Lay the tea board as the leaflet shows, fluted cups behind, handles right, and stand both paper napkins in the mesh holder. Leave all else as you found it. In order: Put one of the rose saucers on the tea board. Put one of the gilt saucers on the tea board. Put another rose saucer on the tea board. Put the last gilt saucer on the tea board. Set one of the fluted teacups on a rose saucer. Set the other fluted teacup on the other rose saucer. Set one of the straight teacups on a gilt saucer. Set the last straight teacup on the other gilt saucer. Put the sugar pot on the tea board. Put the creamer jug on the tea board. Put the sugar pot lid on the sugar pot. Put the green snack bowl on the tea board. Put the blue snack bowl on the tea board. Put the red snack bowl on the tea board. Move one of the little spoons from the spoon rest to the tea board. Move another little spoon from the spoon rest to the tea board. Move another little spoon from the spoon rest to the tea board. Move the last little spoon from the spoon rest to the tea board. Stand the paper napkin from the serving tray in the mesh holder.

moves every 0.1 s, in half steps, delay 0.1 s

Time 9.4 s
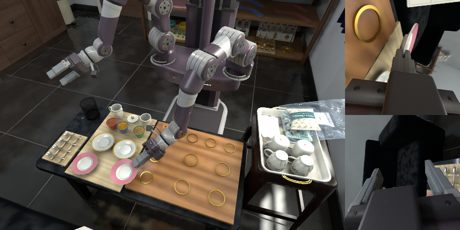C547 R384629415422535449498581558085e463553468 L470688351425542449465409477003e534600401

L610500479500480500500
L612500478500478500500
L614500477500478500500
L615500479500478500500
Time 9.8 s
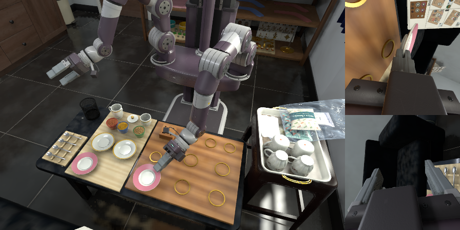C547 R384629415422535449498581558085e463553468 L490688347432543440468410472003e541598398

L612500478500478500500
L614500477498478501500
L615500479498480501500
L613500480498480501500
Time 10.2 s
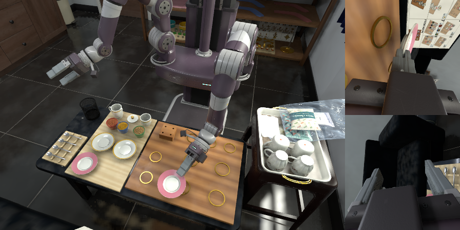C547 R384629415422535449498581558085e463553468 L517689341443543430473409467003e556596393

L613504480498480501500
L611508481498484501500
L604516484500488500500
L591518485498490501500
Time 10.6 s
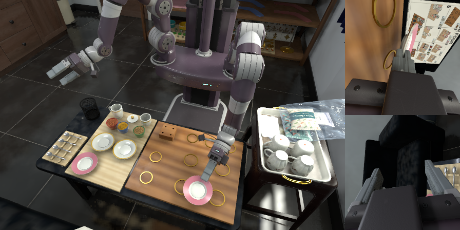C547 R385629415422535449498581558085e463553468 L537690337451542424477409465003e568597390

L569516489
L543512495500498500500
L521506498
hold
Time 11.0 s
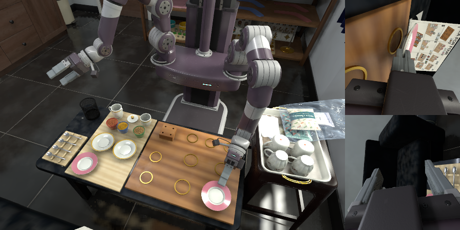C547 R385629415422535449498581558085e463553468 L553694334454542422479409464003e580601387

R501498502
hold
L501498502
L502506506
L503514507
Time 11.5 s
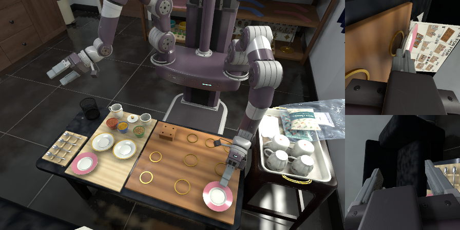C547 R385629415421535449498581558085e463553468 L553694334454542422479409464003e580602387

L502516506
L501514502
L499506498
L498500496500500500519
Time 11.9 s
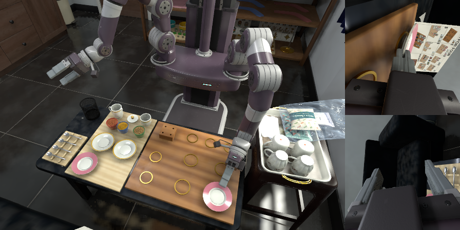C547 R385629415421535449498581558085e463553468 L553697335454542422479409464003e580605387

hold
hold
hold
L502498504
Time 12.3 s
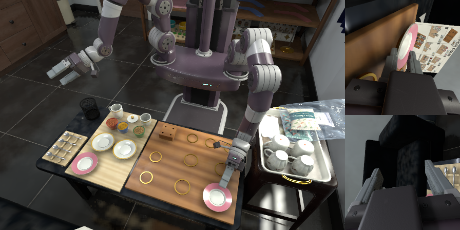C547 R385629415421535449498581558085e463553468 L553698334454542422479409464022e580605387

L506496515
L509490527
L496470532
L472454533500504500505
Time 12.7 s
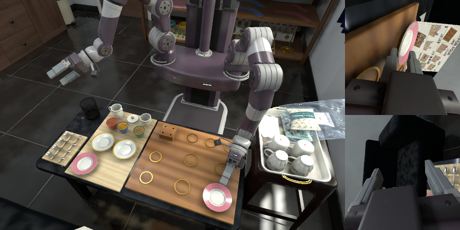C547 R385629415421534449498581558085e463553468 L553695339454542422479409464022e580602388

L441450535500510500500
L416460537502518499500
L402472540504526498497
L397484544503534497500
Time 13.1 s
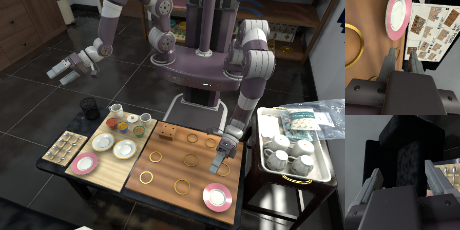C547 R385629415421535449498581558085e463553468 L538687347446544428473410465024e570593392

L396492547501538497500
L396496547502540499500
L392496548503542501500
L393498550503542501500
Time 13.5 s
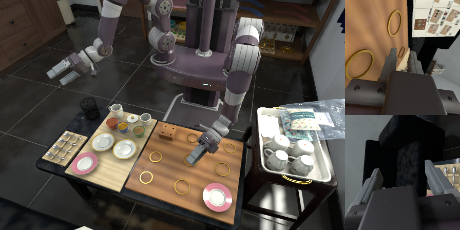C547 R385629415421535449498581558085e463553468 L518686356431545444464411472024e562591394

L395498549501542502500
L395496549499542503500
L397498548499540503500
L399500550499540503500
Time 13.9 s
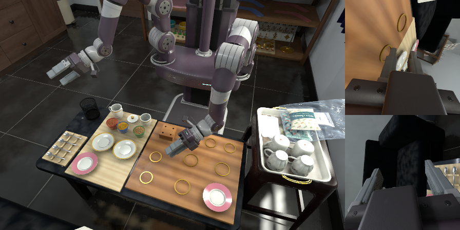C547 R385629415421535449498581558085e463553468 L496686366417545466458411483024e551592396

L399506550498536505500
L402512546498532505500
L411520542500526504500
L426524535499518503500
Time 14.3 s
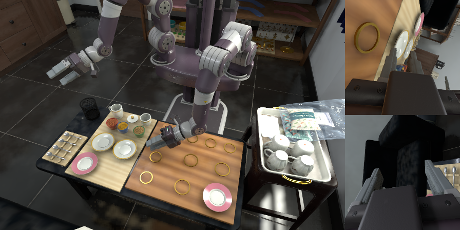C547 R385629415421535449498581558085e463553468 L473689378410542488458409495024e537598400

L445522524499510503500
L464518517
L484510509
hold
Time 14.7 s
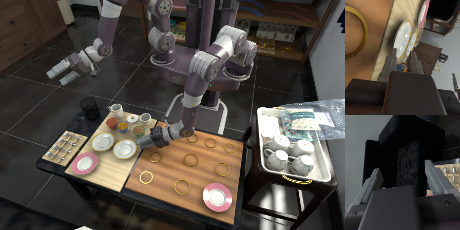C547 R385629415422535449498581558085e463553468 L464693382409541492459409497024e532604402

hold
L495508498
L488520498
L484524498
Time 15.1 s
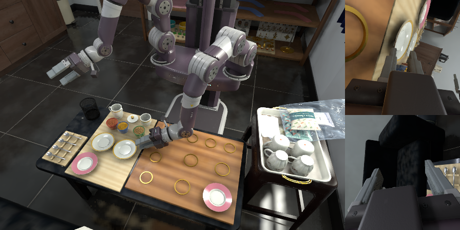C547 R385629415422535449498581558085e463553468 L463695381409541492459409497024e531606402

L487518499
L487512499501500497500
L485504500
L484500498500500500500
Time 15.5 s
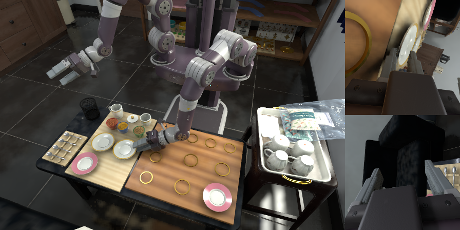C547 R385629415422535449498581558085e463553468 L460698381410542492458409497024e529609402

L487500499498500501476
L491500499
hold
hold
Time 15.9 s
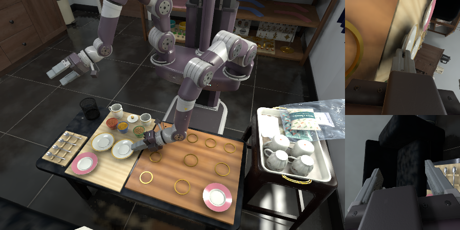C547 R385629415422535449498581558085e463553468 L457699381410542492458409497003e528610403

L503492501
L509476501
L519460499502496499500
L550456495503486497500
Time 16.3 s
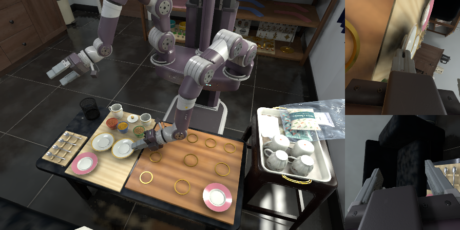C547 R384629415422535449498581558085e463553468 L458696381410542492458409497003e528608403

L580462489504474494500
L598474486505462491500
L604488484504454490500
L609496482504446490500
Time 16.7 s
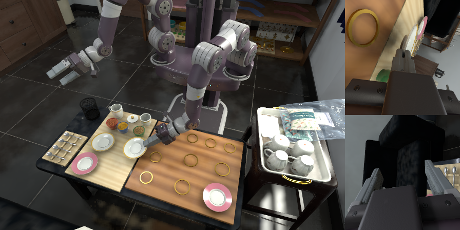C547 R385629415422535449498581558085e463553468 L475689378416548474455412484003e534596404

L612500483504440490500
L612500485501436493500
L614500484500434494500
L616500483498434496500
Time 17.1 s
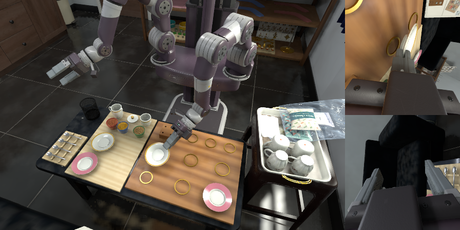C547 R384629415421535449498581558085e463553468 L499689374437553443461415463003e537590409

L617498485495434498500
L621498485491434499500
L622498487487436501500
L627500489486438503500e490534497
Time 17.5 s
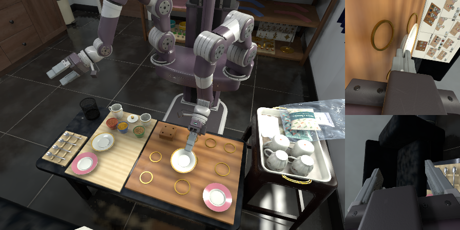C547 R385629415421535449498581558085e463553468 L523689370470552420481414452003e536590413

L625504490484442504500e494540485
L618512493486454503500
L602516495489470500500
L576514497494484500500
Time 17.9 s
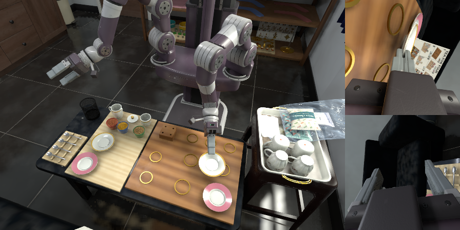C547 R385629415422535449498581558085e463553468 L548691368500543410500410457003e537598410

L549512497
L526508500
L511502500500498500500
L503498501
